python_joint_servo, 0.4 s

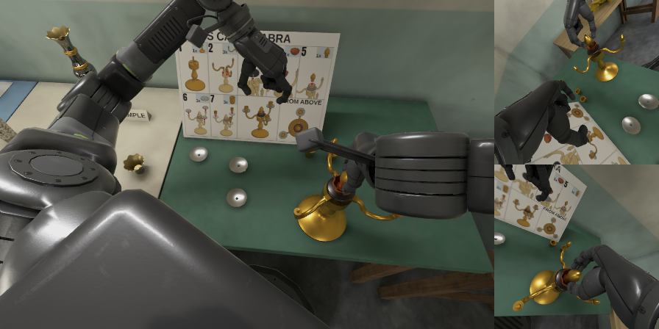R joints 111 16 -106 131 61 -79 109, 341 20 219, -1 1 -100, 98 20 -1, 28, tips 14 26 124, 24 69 126, 6 68 125, -10 41 61, -21 40 55. L joints 45 53 -24 104 95 -92 -41, 423 259 222, 0 -1 -100, -20 98 0, 40, tips 15 -9 116, 15 -84 117, 6 -44 74, -10 -40 66, -21 -39 59. Torso joints 294. Base. Head 35 57. Camera 68 43 610, 42 32 -85, 58 -82 -2
right.servo_j([1.941, 0.274, -1.843, 2.278, 1.063, -1.386, 1.909])
right.gripper.move(0.028)
right.move_thumb(0.014, 0.026, 0.124)
right.move_index(0.024, 0.069, 0.126)
right.move_middle(0.006, 0.068, 0.125)
right.move_ring(-0.010, 0.041, 0.061)
right.move_little(-0.021, 0.040, 0.055)
left.servo_j([0.790, 0.925, -0.416, 1.819, 1.657, -1.610, -0.715])
left.gripper.move(0.040)
left.move_thumb(0.015, -0.009, 0.116)
left.move_index(0.015, -0.084, 0.117)
left.move_middle(0.006, -0.044, 0.074)
left.move_ring(-0.010, -0.040, 0.066)
left.move_little(-0.021, -0.039, 0.059)
torso.move(0.294)
base.move(0.000, 0.000, 0.000)
head.move(0.616, 0.988)

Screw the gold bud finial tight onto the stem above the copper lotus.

right.servo_j([1.953, 0.515, -1.923, 2.234, 1.182, -0.772, 0.923])
right.gripper.move(0.027)
right.move_index(0.023, 0.068, 0.126)
right.move_ring(-0.010, 0.041, 0.064)
right.move_little(-0.022, 0.039, 0.059)
left.servo_j([0.789, 0.927, -0.415, 1.818, 1.658, -1.610, -0.717])
left.move_middle(0.006, -0.043, 0.074)
left.move_ring(-0.010, -0.040, 0.065)
left.move_little(-0.021, -0.040, 0.059)
